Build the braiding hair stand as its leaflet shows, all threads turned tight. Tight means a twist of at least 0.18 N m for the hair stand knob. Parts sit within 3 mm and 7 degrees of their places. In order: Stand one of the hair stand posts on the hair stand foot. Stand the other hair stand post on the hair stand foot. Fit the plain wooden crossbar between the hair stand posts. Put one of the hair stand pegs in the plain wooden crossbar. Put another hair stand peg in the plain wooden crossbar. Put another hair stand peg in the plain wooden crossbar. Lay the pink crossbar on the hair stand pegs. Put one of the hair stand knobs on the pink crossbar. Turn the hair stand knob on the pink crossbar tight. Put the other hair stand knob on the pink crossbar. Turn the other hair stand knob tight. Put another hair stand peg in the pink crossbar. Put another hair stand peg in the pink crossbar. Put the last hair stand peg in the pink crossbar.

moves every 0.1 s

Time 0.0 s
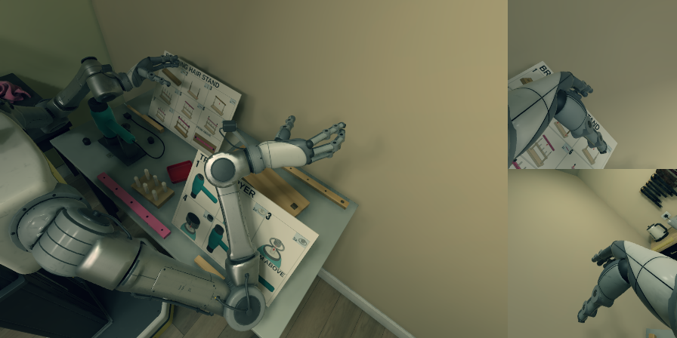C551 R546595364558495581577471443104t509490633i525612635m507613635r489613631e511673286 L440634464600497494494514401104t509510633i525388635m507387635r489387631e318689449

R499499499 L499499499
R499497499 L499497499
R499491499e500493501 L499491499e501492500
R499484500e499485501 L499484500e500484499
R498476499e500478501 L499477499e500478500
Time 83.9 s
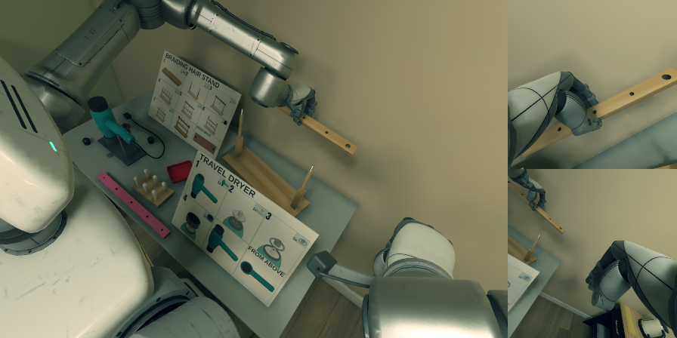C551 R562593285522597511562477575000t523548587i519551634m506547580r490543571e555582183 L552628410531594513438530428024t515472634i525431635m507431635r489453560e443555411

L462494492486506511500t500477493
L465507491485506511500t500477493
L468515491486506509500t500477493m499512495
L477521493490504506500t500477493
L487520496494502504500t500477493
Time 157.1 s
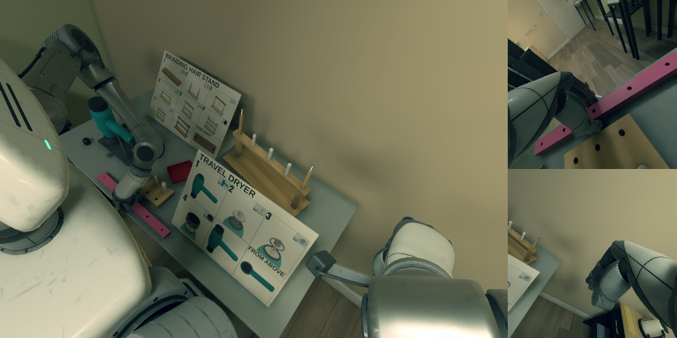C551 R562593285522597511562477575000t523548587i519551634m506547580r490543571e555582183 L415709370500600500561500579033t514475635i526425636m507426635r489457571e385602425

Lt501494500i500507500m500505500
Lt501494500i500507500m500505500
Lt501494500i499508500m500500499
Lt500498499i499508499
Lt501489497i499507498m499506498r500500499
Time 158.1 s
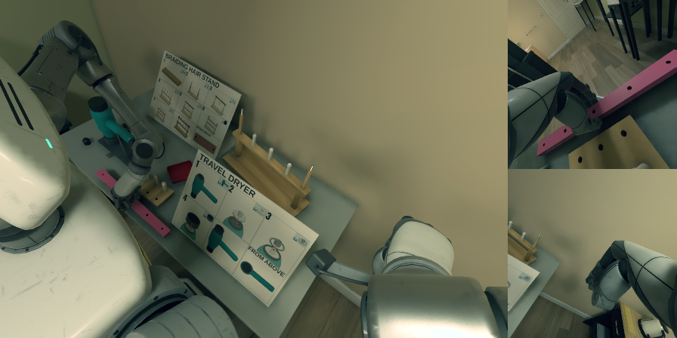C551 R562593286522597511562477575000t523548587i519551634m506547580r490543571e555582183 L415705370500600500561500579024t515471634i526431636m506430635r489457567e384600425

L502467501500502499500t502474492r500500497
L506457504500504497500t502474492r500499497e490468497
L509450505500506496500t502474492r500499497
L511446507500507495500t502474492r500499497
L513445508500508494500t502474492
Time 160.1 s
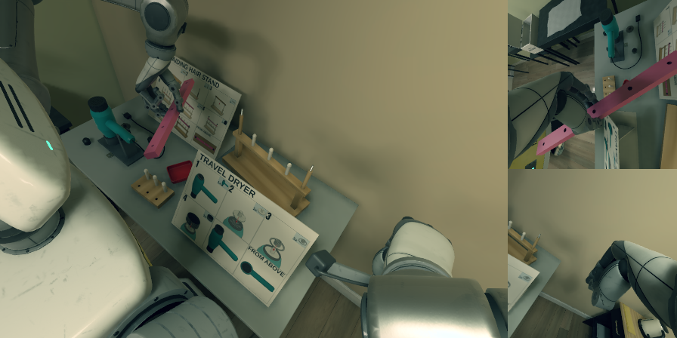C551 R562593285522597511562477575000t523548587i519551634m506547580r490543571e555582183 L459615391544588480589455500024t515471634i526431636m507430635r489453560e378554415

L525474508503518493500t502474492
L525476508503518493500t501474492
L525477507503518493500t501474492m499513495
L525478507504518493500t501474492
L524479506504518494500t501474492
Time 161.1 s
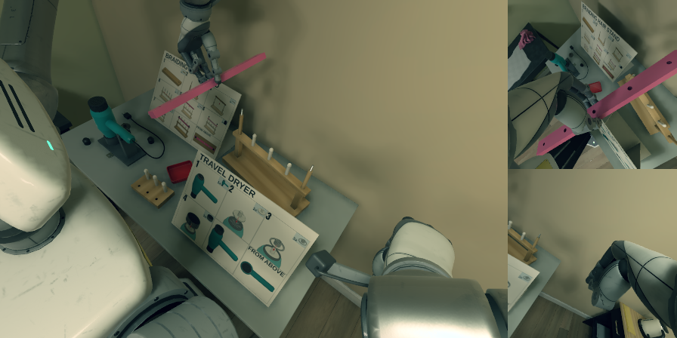C551 R562593285522597511562477575000t523548587i519551634m506547580r490543571e555582183 L486594398541583462559444442024t515471634i526431636m507430635r489453560e396548416

L522486504505518495500t501474492
L522487503506518495500t501474492
L522488503506518496500t501474492
L521489503506518496500t501474492m499513494
L520491502506518496500t501474492
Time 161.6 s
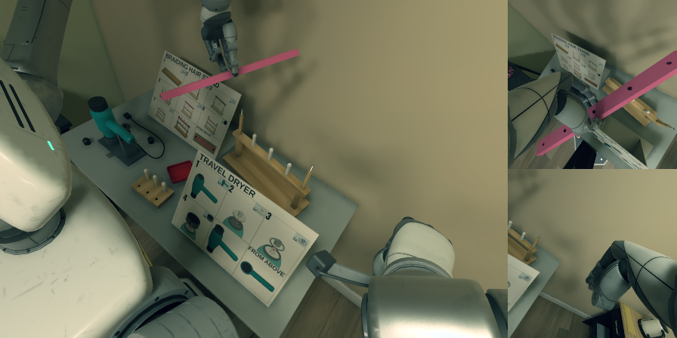C551 R562593285522597511562477575000t523548587i519551634m506547580r490543571e555582183 L497588400532585458532448421024t515471634i526431636m507430635r489453560e405547416

L520492502507518496500t501474492e515496497
L520493502507517497500t501474492
L520495501507517497500t501475492
L519497501508518497500t501475492
L519499501508518498500t501474492
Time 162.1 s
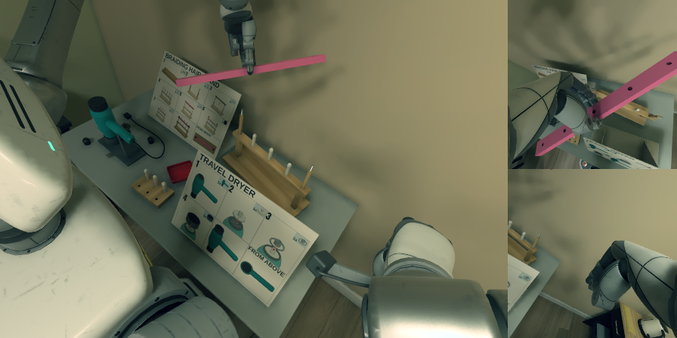C551 R562593285522597511562477575000t523548587i519551634m506547580r490543571e555582183 L508586402522589460502459409024t515471634i526431636m507431635r489453560e412545415

L518501501508517498500t501474492i498512496
L518503501508517498500t501474492
L518505501509517498500t501475492
L518508500509517499500t501475492
L517511499509517499500t501474492
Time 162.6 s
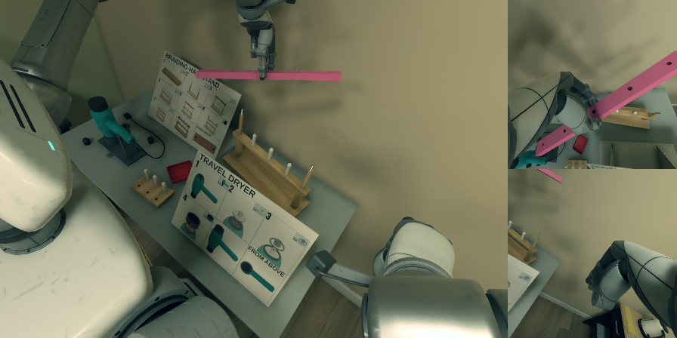C551 R562593285522597511562477575000t523548587i519551634m506547580r490543571e555582183 L518589403511594469473473408024t515471634i526431636m507431635r489453560e420547414

L516514499509517499500t501474492
L516518500510516499500t501474492
L516524500510516500500t501474492
L516529499510516500500t501474492e513509501
L515536498510516500500t501474492
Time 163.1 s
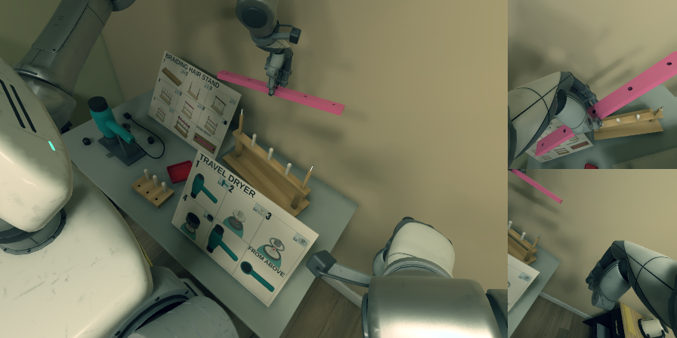C551 R563593285522597511562477575000t523548587i519551634m506547580r490543571e555582183 L527602403503599484446488417024t515471634i526431636m507431635r489453560e427551415

L514543499510515500500t501474492
L512550499509514500500t501474492
L510554499508511500500t501474492
L507552498507509500500t501474492
L505546499505506500500t501474492
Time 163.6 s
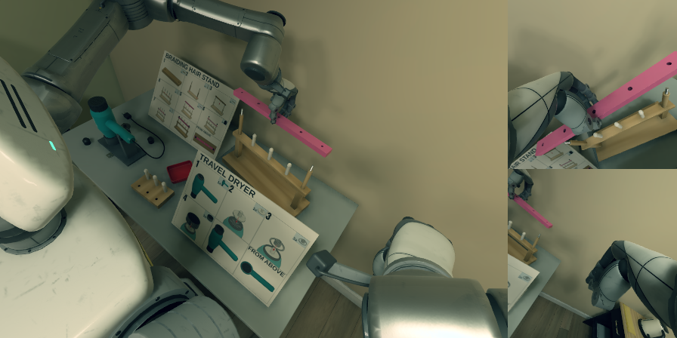C551 R563593285522597511562477575000t523548587i519551634m506547580r490543571e555582183 L534628404499600498430498429024t515471634i526431636m507431635r489453560e434561417

L502533499503504499500t501474492
L500521499t501474492
L499510499501501499500t501474492
Lt500474492
L498500500t500474492
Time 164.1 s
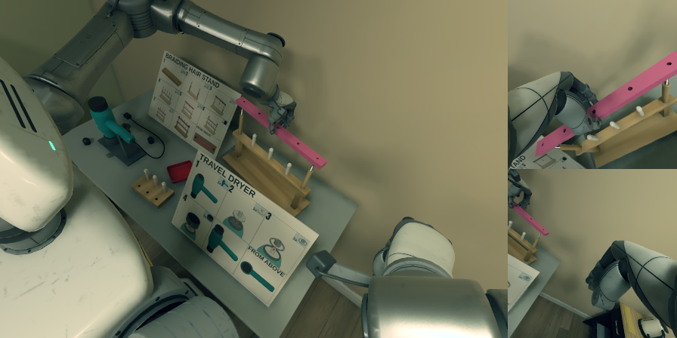C551 R562593285522597511562477575000t523548587i519551634m506547580r490543571e555582183 L535636404500600501428500431024t515471634i526431636m507431635r489453560e437566418

Lt500474492
Lt500474492
Lt500474492
Lt500474492
Lt500474492
Lt500474492
L498498499t500475492
Lt500475492
Lt500474492
L498499500t500474492
Lt500474492
Lt500474492
Lt500475492
Lt500475492
Lt500474492
Lt500474492
L498500500499500500500t500474492
L496502501498500499500t500475492
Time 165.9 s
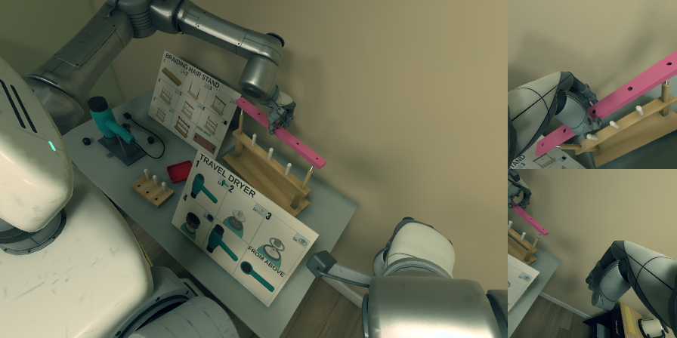C551 R562593285522597511562477575000t523548587i519551634m506547580r490543571e555582183 L534636404500600500428500431024t515471634i526431636m507431635r489453560e436566418

L496503502498499499500t500475492m499513494
Lt500475492i498511497
L498500500t500474492
Lt500474492
Lt500474492
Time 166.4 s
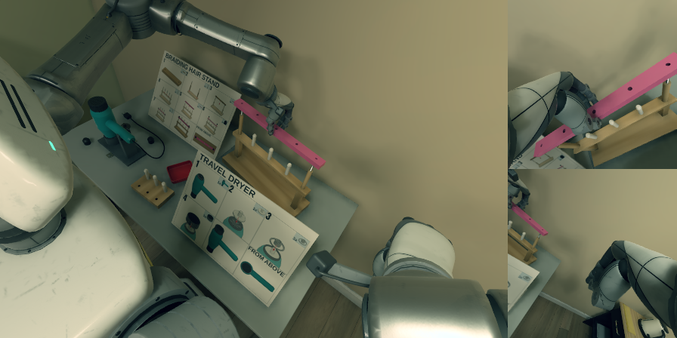C551 R563593285522597511562477575000t523548587i519551634m506547580r490543571e555582183 L534638404500600498428499430024t515471634i526431636m507431635r489453560e435567419

Lt500475492
Lt500475492
L498498500499501499500t499474492
L498498500499501498500t499474492
L498498500499501498500t499474492
L499499500499501499500t499475492
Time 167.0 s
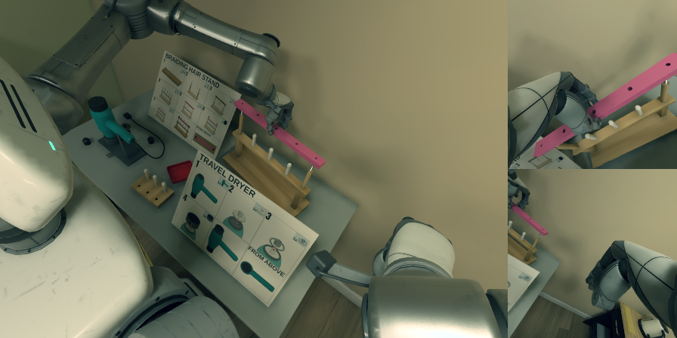C551 R562593285522597511562477575000t523548587i519551634m506547580r490543571e555582183 L534637404502600497427500431024t515471634i526431636m507431635r489453560e434568419

L499499500t499475492
Lt499474492
Lt499474492
Lt499474492
Lt499475492
L498499500t499475492
L497500500t499474492
L497501500t499474492
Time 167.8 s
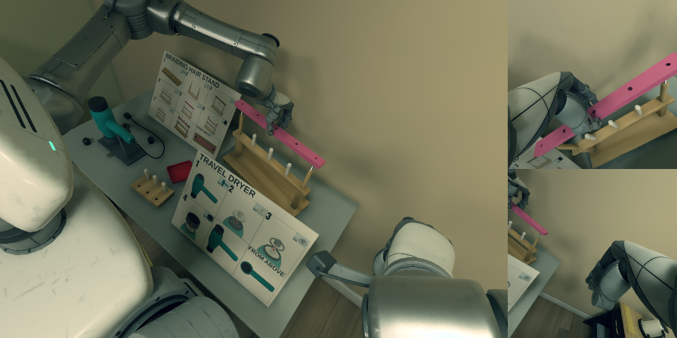C551 R562593285522597511562477575000t523548587i519551634m506547580r490543571e555582183 L534638404502600497427499432024t515471634i526431636m507431634r489453560e434568419

L498501500t499474492
L498501500t499475492
L498502500t499475492
L498502500t499474492
L499501500t499474491
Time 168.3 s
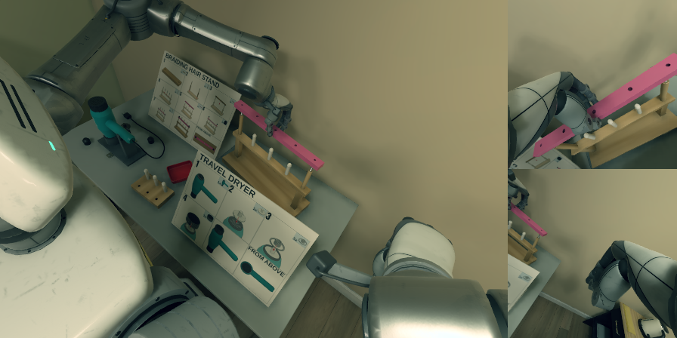C551 R562593285522597511562477575000t523548587i519551634m506547580r490543571e555582183 L533639404502600497427499432024t515471634i526431636m507431634r489453560e434569420

L499500500t498474492
Lt498475492
Lt498475492
L498499499t498475492
Lt498475492
Lt498474492
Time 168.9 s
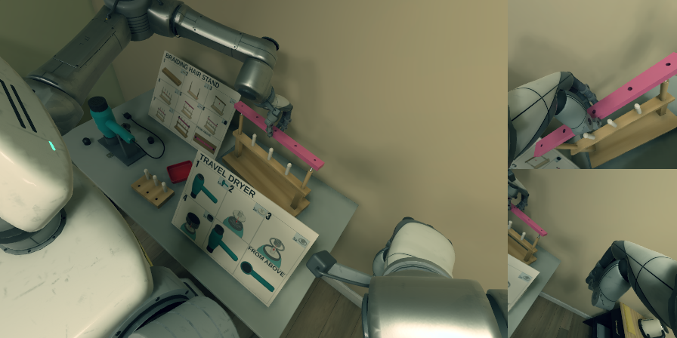C551 R562593285522597511562477575000t523548587i519551634m506547580r490543571e555582183 L533639404502600497427499432024t515471634i526431636m507431634r489453560e434569420

Lt498474492
L499497500t498475492
L499495500t498475492
L498493500t498475492
L498494500t498475492
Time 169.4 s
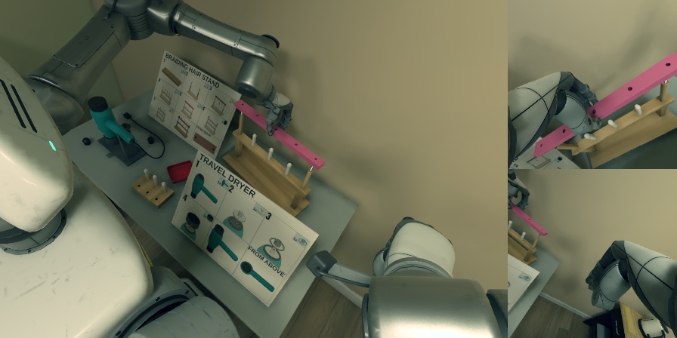C551 R563593285522597511562477575000t523548587i519551634m506547580r490543571e555582183 L534638404502600497427499432024t515471634i526431636m507431634r489453560e434568420

L498496500t498475492
Lt498475492
Lt498474492
Lt498474492
Lt497475492
Lt497475492
Lt497475492
Lt497474492
Lt497474492
L499500500t497475492
L499501499t497475492
L499501499t497475492
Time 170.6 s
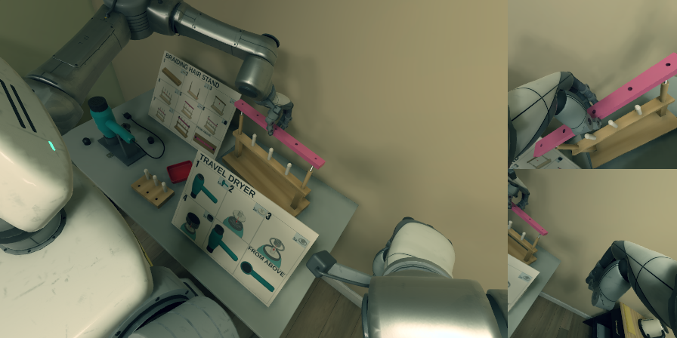C551 R562593285522597511562477575000t523548587i519551634m506547580r490543571e555582183 L534638404502600497427499432024t515471634i526431636m507431634r489453560e434568419

L498501500t497474492
L498501500t497474491
L498501500t497475492
L498501500t497475492
L499501500t497475492
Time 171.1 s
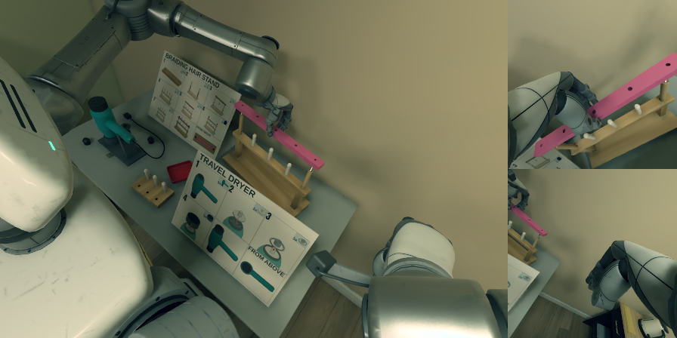C551 R562593285522597511562477575000t523548587i519551634m506547580r490543571e555582183 L534639404502600497427499432024t515471634i526431636m507431634r489453560e434569420

L499501500t497474491
Lt497474491
Lt496475492
Lt496475492
Lt496475492
Lt496475492
Lt496475492
L498499500t496475492
L498501500t496475492
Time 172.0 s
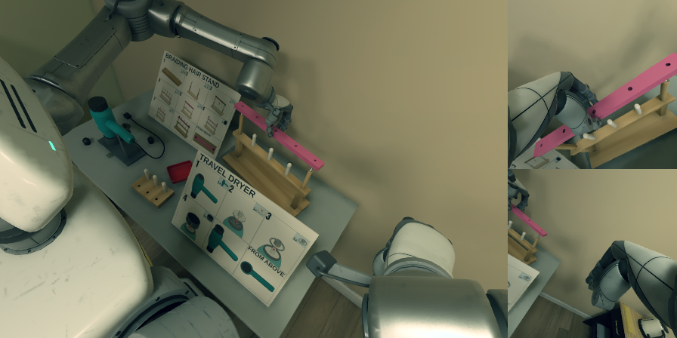C551 R562593285522597511562477575000t523548587i519551634m506547580r490543571e555582183 L534640404502600497427499432024t515471634i526431636m507431634r489453560e434569420

L499502500t496475492
L499502500t496475492
Lt496475492
L498500500t496475492
L498501500t496475492
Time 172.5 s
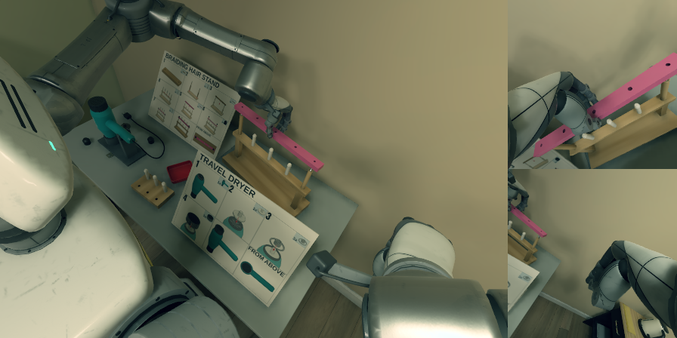C551 R562593285522597511562477575000t523548587i519551634m506547580r490543571e555582183 L534641404502600497427499432024t515471634i526431636m507431634r489453560e434570420

L498502500t496475492
Lt496475492
L499501500t496475492
Lt495475492
Lt495475492
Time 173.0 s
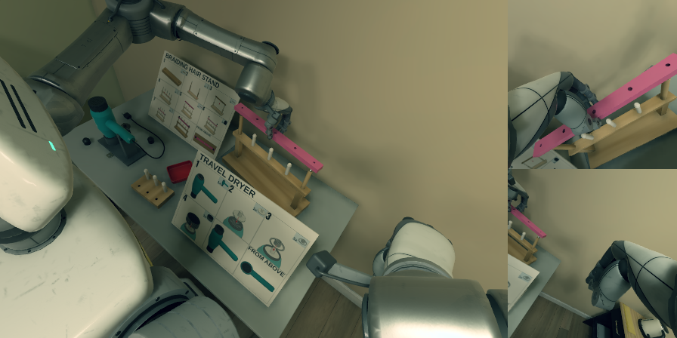C551 R562593285522597511562477575000t523548587i519551634m506547580r490543571e555582183 L534642404502600497427499432024t515471634i526431636m507431634r489453560e434570420

L498499499t495475492
Lt495475492
Lt495475492
Lt495475492
Lt495475492
L499500500t495475492
L499503499502500500500t495475492
L499505499503500501500t495475492
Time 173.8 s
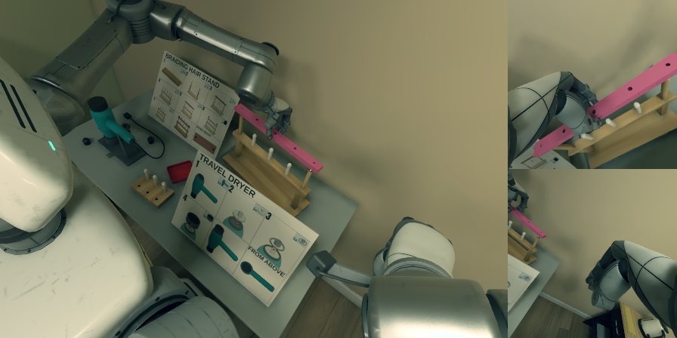C551 R562593285522597511562477575000t523548587i519551634m506547580r490543571e555582183 L534643404502600498427500432024t515471634i526431636m507431634r489453560e435571420

L499506499t495475492
L499506500501500501500t495475492
L498507500t495475492
L498505500t495475492
L498503500t495475492
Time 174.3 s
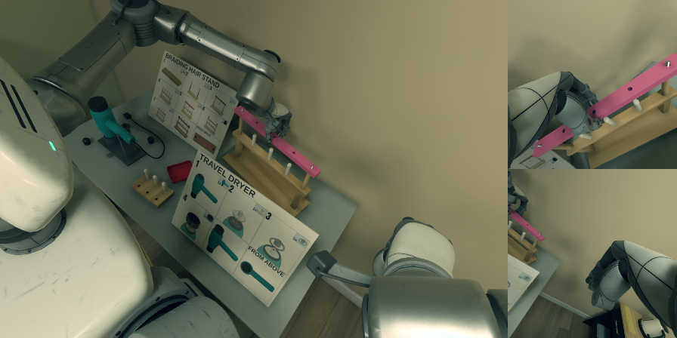C551 R562593285522597511562477575000t523548587i519551634m506547580r490543571e555582183 L534647404501600500427500432024t515471634i526431636m507431634r489453560e437572419

Lt494475491m500513494
Lt494475492
Lt494475492
Lt494475492m499512495
Lt494475492
Lt496486496i499506498m500507497
Lt500499500i500501500m500501500
Lt500501500i500499500m500499500
hold
Lt500500499i500499500m500499500
Li500499500m500499500
Lt499504500i500495500m500496500
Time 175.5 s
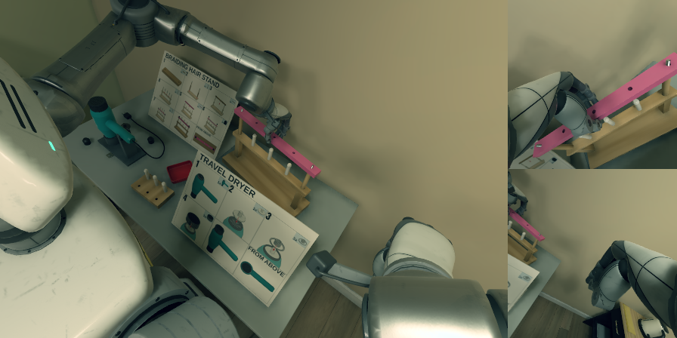C551 R562593285522597511562477575000t523548587i519551634m506547580r490543571e555582183 L534647404501600500427500432029t515474634i526429636m507429635r489453560e437572419

Lt499507500i500490499m500491500r500502505
Lt499508500i499489499m500490500
Lt499504500i499493500m500493501r500501506
Lt500501500r500501506
Lr500501505
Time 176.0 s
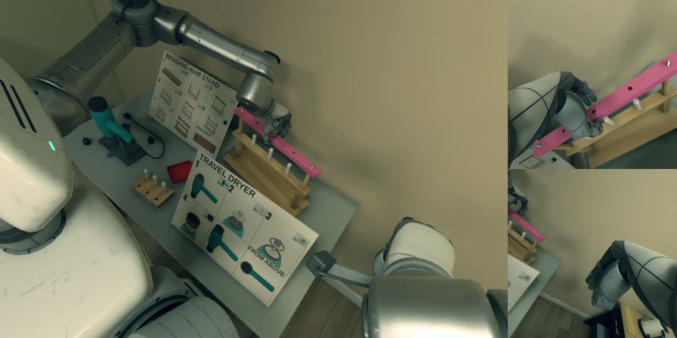C551 R562593285522597511562477575000t523548587i519551634m506547580r490543571e555582183 L534647404501600500427500432048t513482634i525418636m507418635r489456567e437572419

L499494500t500499500r500501504
L499484500m499500500
L498474500500498500500
L495467501501495499500e497481496
L488463504502492497500e489476497
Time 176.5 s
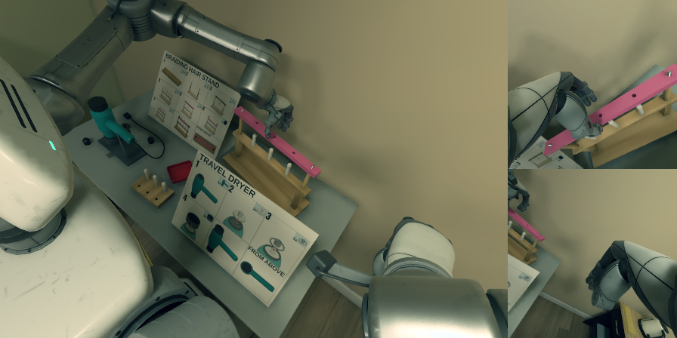C551 R562593285522597511562477575000t523548587i519551634m506547580r490543571e555582183 L534638404501600500429501429047t513481634i525418636m506418636r489457571e436567419

L474462508503489495500
L461469513504487492500
L453483516505485490500
L450497517505484490500
L451507517505484491500
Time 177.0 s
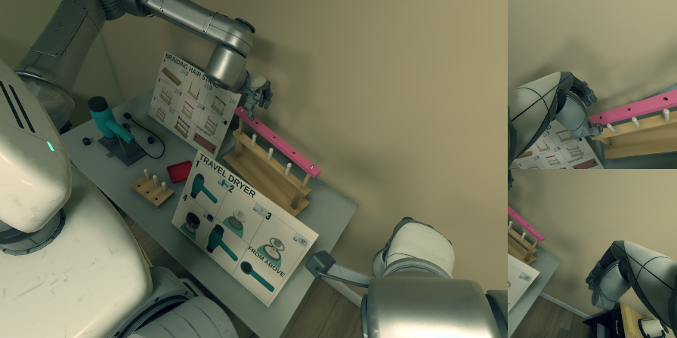C551 R562593285522597511562477575000t523548587i519551634m506547580r490543571e555582183 L515626411515598510449516415047t513481634i525418636m506418636r489457571e418558420

L453513516505483492500
L454517516504482493500
L454519516503481494500
L454521516501481496500
L454523516500481497500
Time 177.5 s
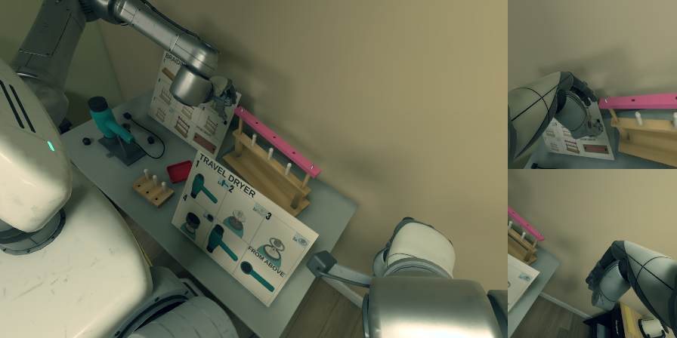C551 R562593285522597511562477575000t523548587i519551634m506547580r490543571e555582183 L492634419522595521480526405047t513481634i525418636m506418636r489457571e404563422

L455524517498480499500e484511503
L457524516498480499500
L458525515498480499500
L458526515498480499500
L458527515498480499500
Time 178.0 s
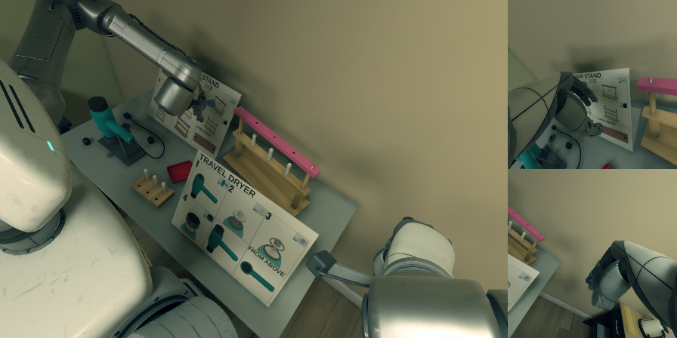C551 R562593285522597511562477575000t523548587i519551634m506547580r490543571e555582183 L470647427518595525515523404047t513481634i525418636m506418636r489457571e394570424

L459527515498480499500
L459528515498480498500
L460528515498480498500
L460528515497481499500
L460528515495481500500
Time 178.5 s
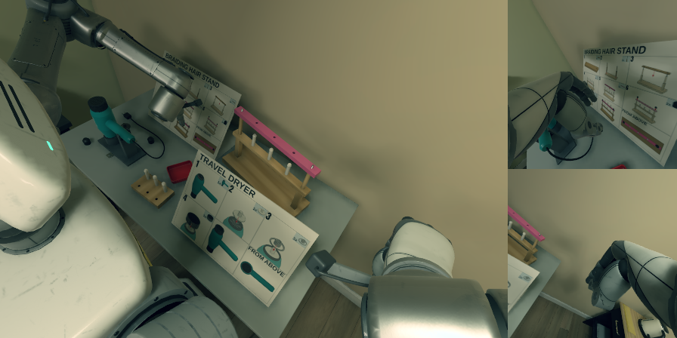C551 R562593285522597511562477575000t523548587i519551634m506547580r490543571e555582183 L449661435512596526548517414047t513481634i525418636m506418636r489457571e384578424

L461529516493482501500e485509497
L462529516491482502500
L464529515490483503500
L463530515489484503500
L462533516489484502500
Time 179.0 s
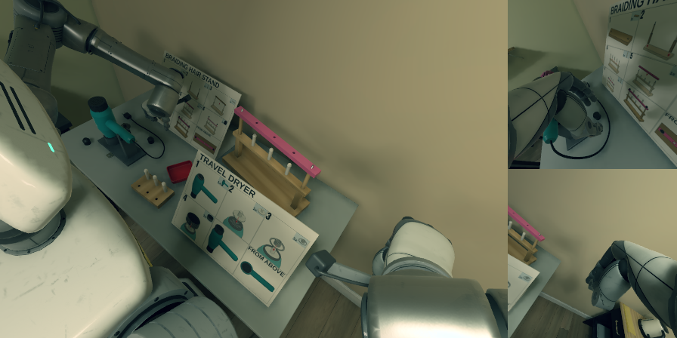C551 R562593285522597511562477575000t523548587i519551634m506547580r490543571e555582183 L429677442503599513572507431047t513481634i525418636m506418636r489457571e376583422

L463534516490485501500
L465534514492487501500
L471531511495489501500
L480525507497492501500
L490516503499495500500
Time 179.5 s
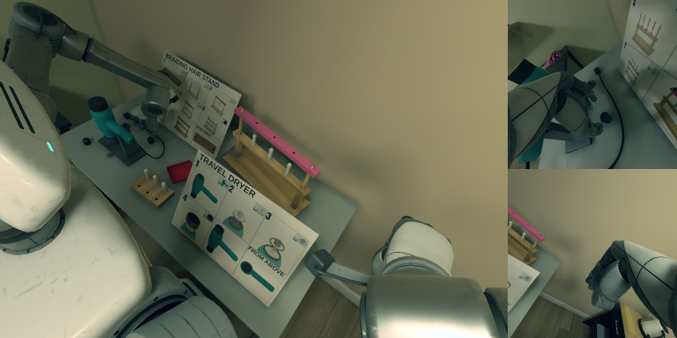C551 R562593286522597511562477575000t523548587i519551634m506547580r490543571e555582183 L413694448500600500586500449047t513481634i525418636m506418636r489457571e371590421

L496507501
hold
hold
L499499499
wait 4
L500499499
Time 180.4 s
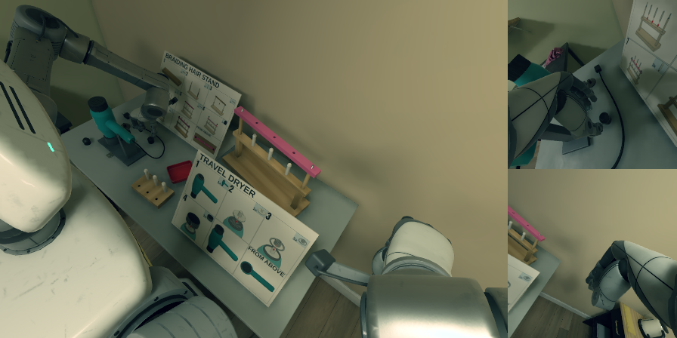C551 R562593286522597511562477575000t523548587i519551634m506547580r490543571e555582183 L412696448500600500587500450047t513481634i525418636m506418636r489457571e371591421

L501499499
hold
hold
hold
L499509499t500497500i500503500m500503500
L500519500t500496499m500503499
